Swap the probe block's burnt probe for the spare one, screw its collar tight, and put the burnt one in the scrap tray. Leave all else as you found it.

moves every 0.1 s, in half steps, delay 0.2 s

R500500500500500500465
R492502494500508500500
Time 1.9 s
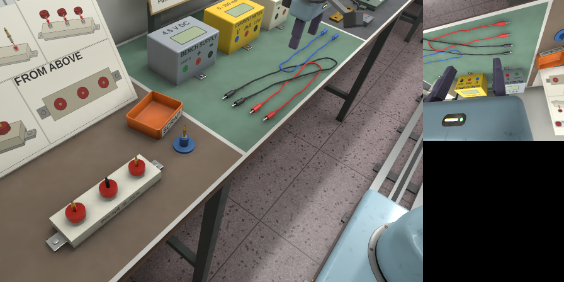C546 R549582393501600500437501422072e577484332

R480504486500522500500
R462506472500542500500
R446510458500562500500
R436512450500572500500
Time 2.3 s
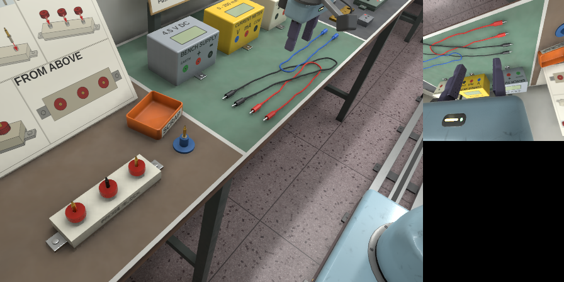C546 R545582390501600500425501434038e576484331

R434512450498574500500
R432512450498574500500
R432512448500576500500
R432512448500578500500
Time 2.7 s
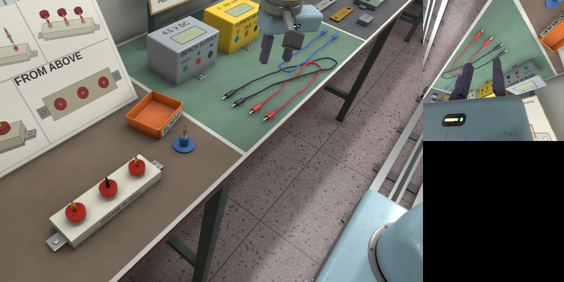C546 R530585379501600500401501483037e569485327

R430512446500580502500
R428514446500580502500
R426514446498582500500
R426514446498584500500
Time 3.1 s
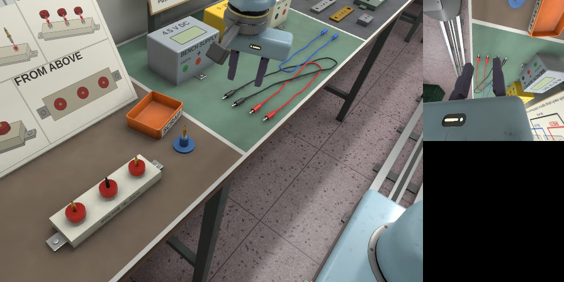C546 R517587369500600500406500534037e563486323

R424514442500586500500
R424514440500586500500
R422514442498588500500
R422514440498590500500
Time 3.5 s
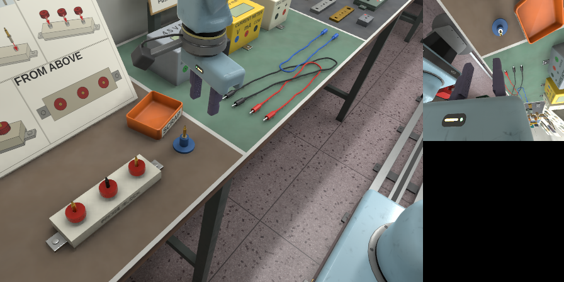C546 R501590357500600500444500583037e552489317

R420514437500592500500
R418514437500592500500
R424514442500586500500
R436512452500572502500
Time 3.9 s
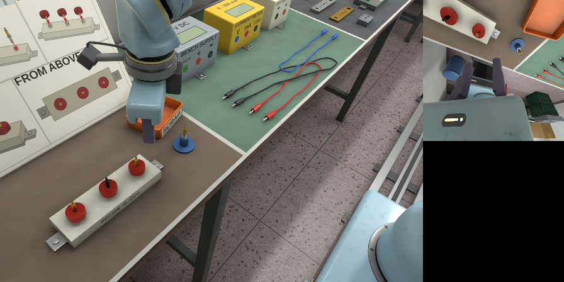C546 R484593344501600500510500600037e540495306

R454510464500554502500
R470508476500536500500e476524468
R486502490500518500500e486514480
R494500498
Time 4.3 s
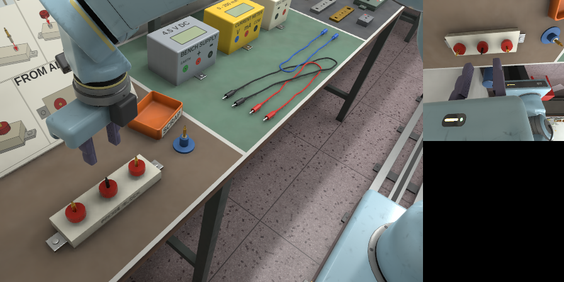C546 R471596334500600500555500583037e530503295

hold
hold
hold
hold
R504514496e494508488
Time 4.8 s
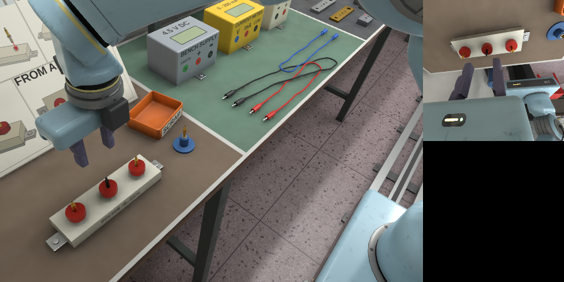C546 R470596333500600500559500581037e528505292

R508530490e488516478
R512550486e484518480
R514560488
R508562492
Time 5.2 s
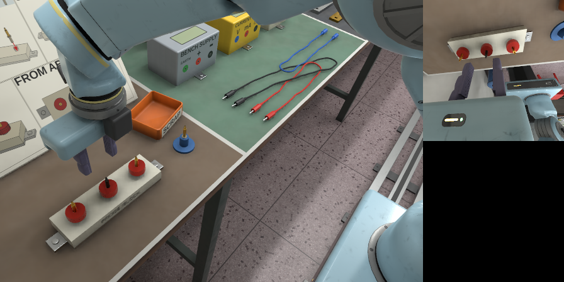C546 R471600332500600500559500581037e527506290

R502556496
R500540496
R496522492
hold
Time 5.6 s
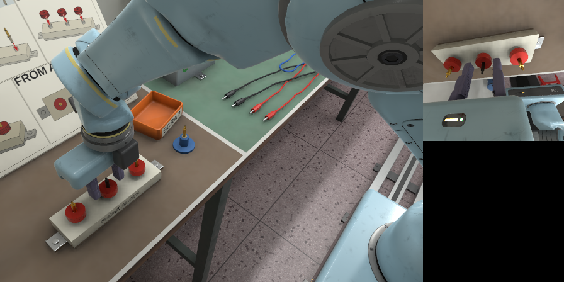C546 R472613330500600500559500581037e522511289

R498502498500500500472
hold
hold
hold
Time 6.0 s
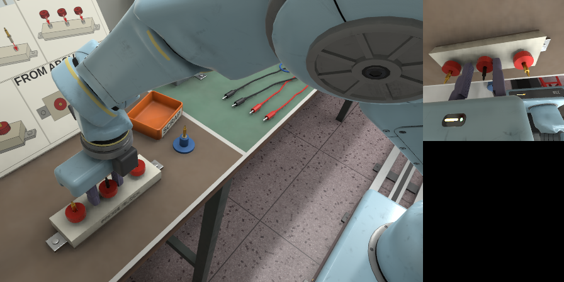C546 R472615330500600500559500581035e521513288

hold
hold
hold
hold
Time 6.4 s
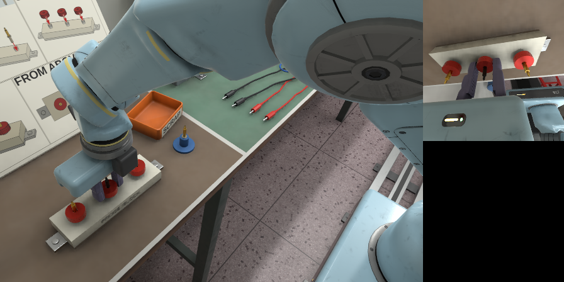C546 R472615330500600500559499581027e521513288

R498500502500478502500
R494500504500452502500
R492500504500420500500
R488500502500396500500
R488500500500384500500
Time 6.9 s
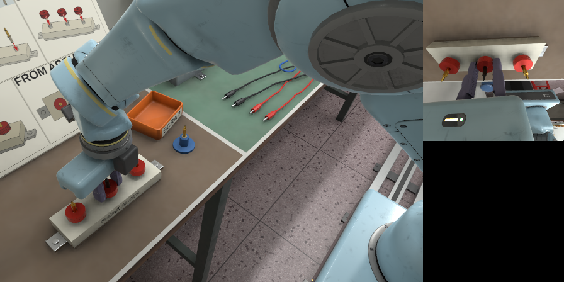C546 R471615330500600501538499593027e521511293

R488500498500382500500
R488500494500382500500
R490498492500384502500
R492498490500384502500
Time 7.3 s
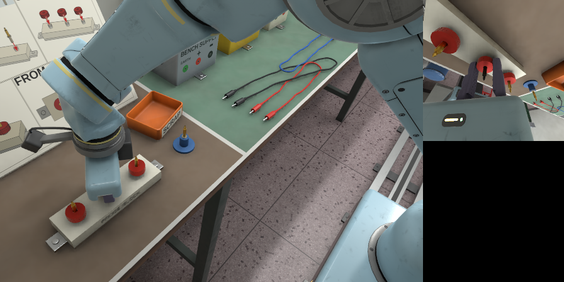C546 R469615330500600500463500593027e522510300

R496498488500382500500
R498498486500382500500
R502498486500382502500
R504498488500384502500
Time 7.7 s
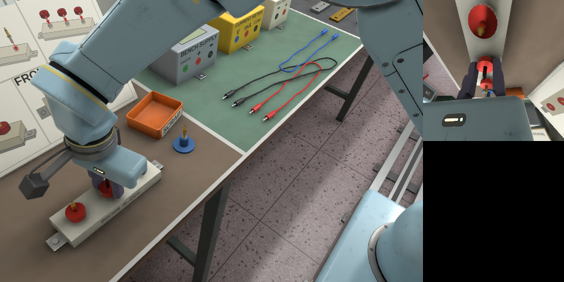C546 R467615328500600500405500531027e524508309

R508498488500384502500
R510498490500384502500
R512498492500382502500e516496544
R514498494500384502500e516498546
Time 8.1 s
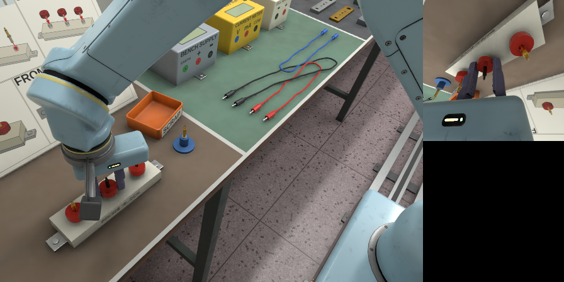C546 R467615325500600500416500446027e526508317

R516498498500384502500
R516498500500382502500
R516498504500382500500
R514498508500384500500
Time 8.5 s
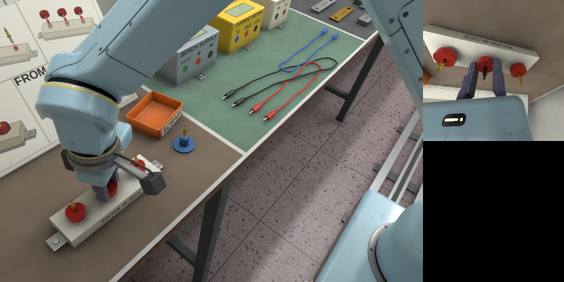C546 R469615323500600500490500401027e528507326

R512498510500384500500
R510498512500384502500
R508498514500388502500
R506498514502390502500
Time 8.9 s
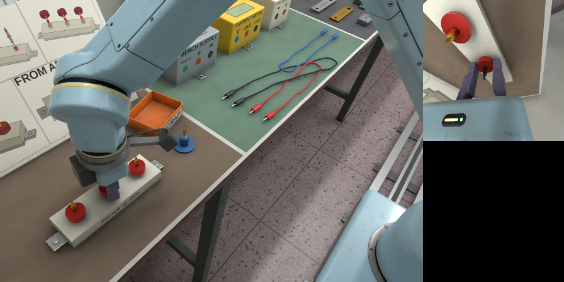C546 R472615324500600500571500429027e531508335

R502496514502392502500
R500496514500396502500
R498496514500398502500e510522546
R496498512500396502500e510534560
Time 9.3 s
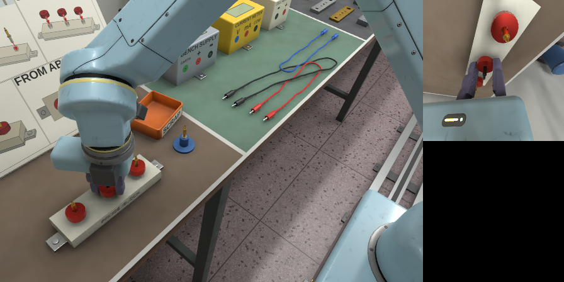C546 R473615327500600500600500506027e533511343

R494498510500394502500e509556580
R494496510498400502500e509564582
R494496506498422500500e506544550
R496496504498446500510
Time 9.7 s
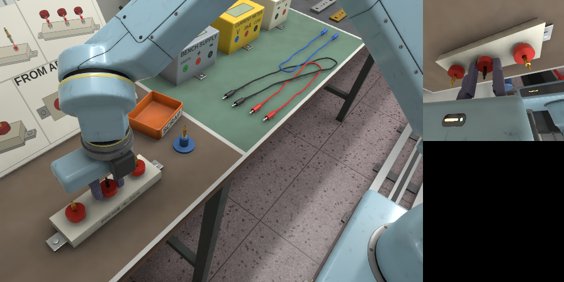C546 R472615329500600501566499575027e534519356

R500496502498474500500
hold
hold
hold
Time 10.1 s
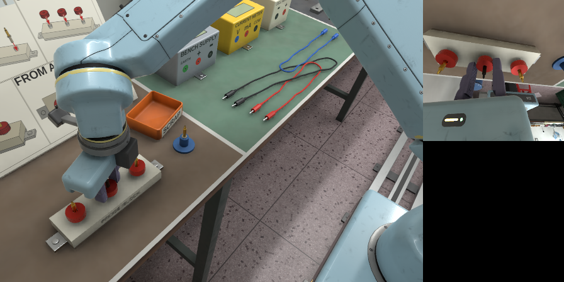C546 R471614330500600500529500596035e535525363

R500502500
hold
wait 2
R502502502500522500500
R506504502500548500500
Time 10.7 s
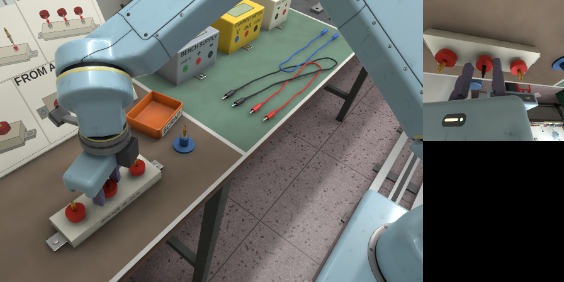C546 R471614330500600500529500596037e535525363

R510504496500574500500e498460460
R512502490500596498500e493430420
R510498486500604500500e491428400
R506498486500606500500e493448416
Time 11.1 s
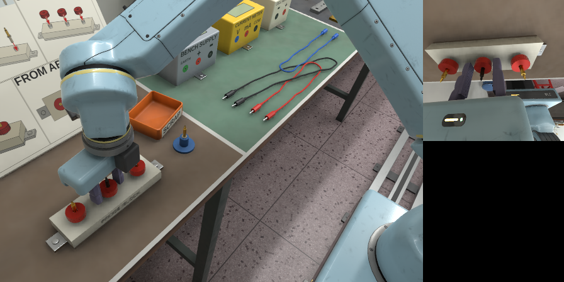C546 R473615330500600500566500575037e534517354

R504496486500606500500
R502498486500608500500
R498500484500610498500
R494500484500610498500
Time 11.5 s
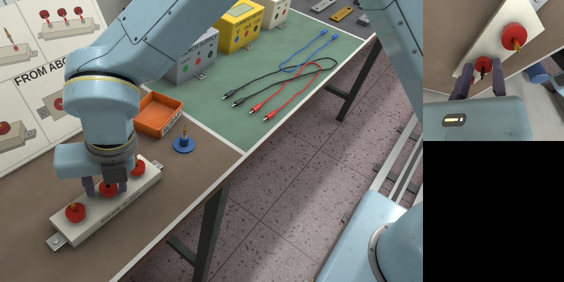C546 R474615327500600500599500515037e533510342

R492500486500612498500
R490500486500614500500
R486500490500616500500
R484498494500616498500
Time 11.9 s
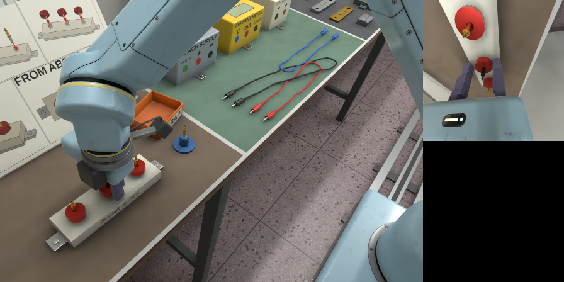C546 R473615324500600500577500436037e531507332

R484500496500618498500
R482500500500616498500
R482500504500616498500
R484500508500618500500
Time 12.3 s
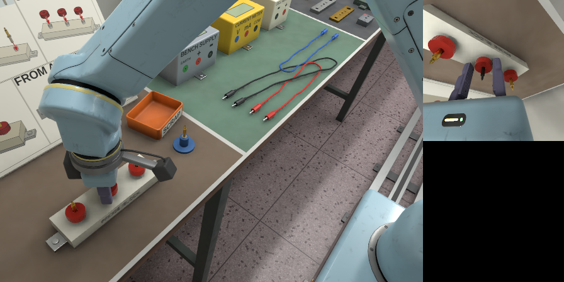C546 R470615323500600500499500400037e528507322

R488500510500618500500
R492500514500618498500
R492500516498616498500
R496500518498616500500
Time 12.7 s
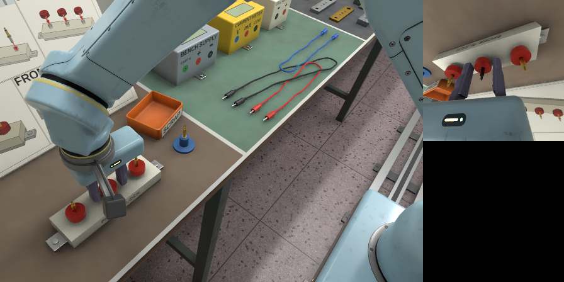C546 R466615324500600500415500447037e524508312

R502500518500618500500
R506502516500618498500
R508500516500616498500
R510500516500616500500
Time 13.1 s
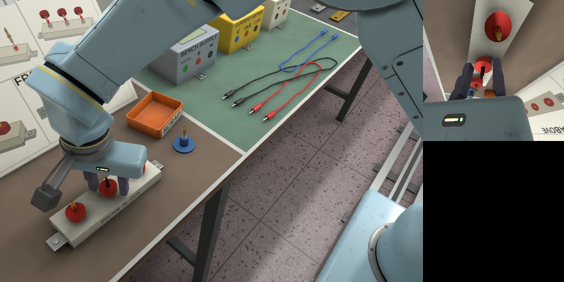C546 R466614328500600500402500522037e523509306

R514500510500616500500e496506468
R516502506498616500500
R516500504498618500500
R518500500500618498500
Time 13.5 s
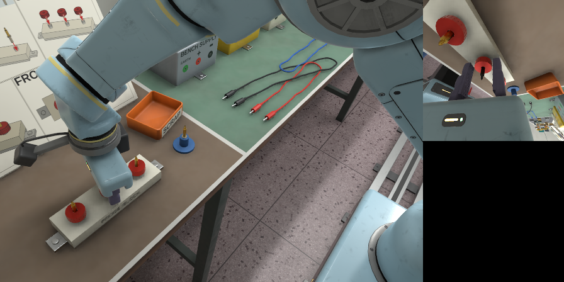C546 R468614331500600500455500589037e521511298

R516500496500606498500
R508500492500582500500
R504500492500554500472
R502502496500524500500
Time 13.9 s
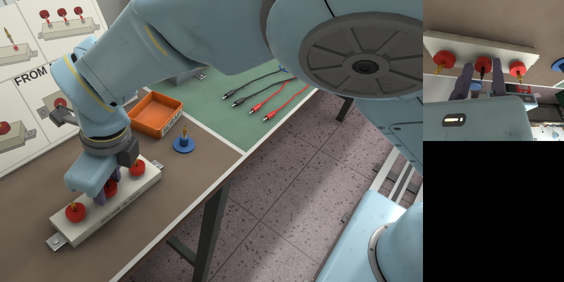C546 R472614331500600500538500593037e520513288

hold
hold
hold
hold
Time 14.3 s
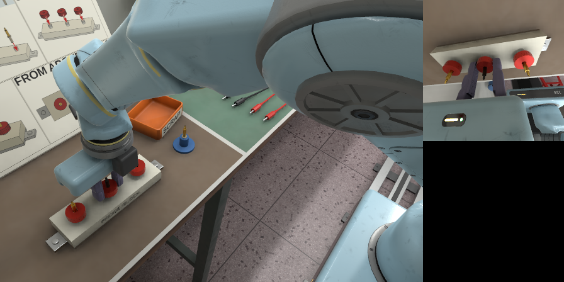C546 R472615329500600500560500580027e520515285

hold
hold
R498498502500476500500
R496498502500450500500
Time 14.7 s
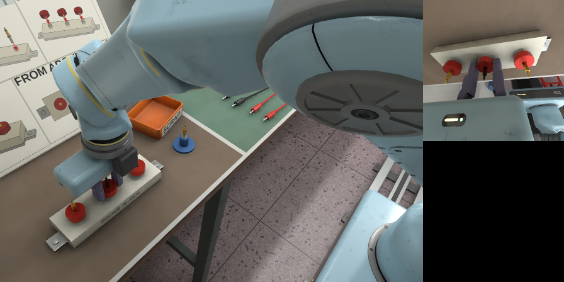C546 R472615329500600500560500580026e520515285

R492498502502420500500
R488498502502396500500
R488498500500386500500
R488498496500384502500
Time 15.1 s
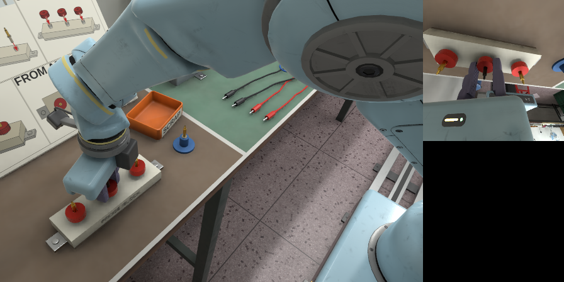C546 R471614330500600500517500598026e520513289

R488498494500384502500
R490498490500384500500
R492498488500382500500
R494498486500382500500
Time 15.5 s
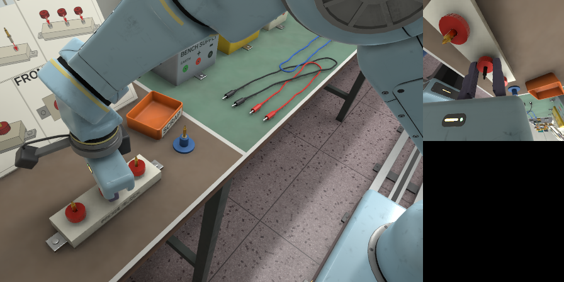C546 R468615329500600500435500576026e522510299

R498498486500384502500
R500498486500384502500
R502498486500382500500
R506498486500384500500
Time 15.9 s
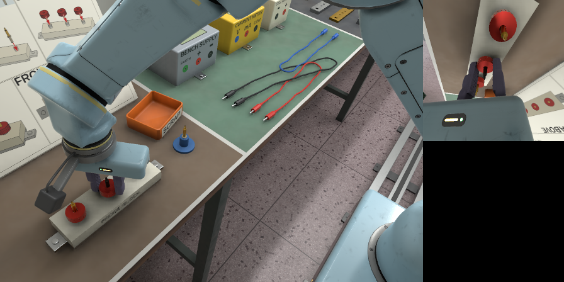C546 R467615327500600500400500498026e524508307

R508498488500382500500
R510498490500382500500
R512498492500382502500
R512498496500382502500
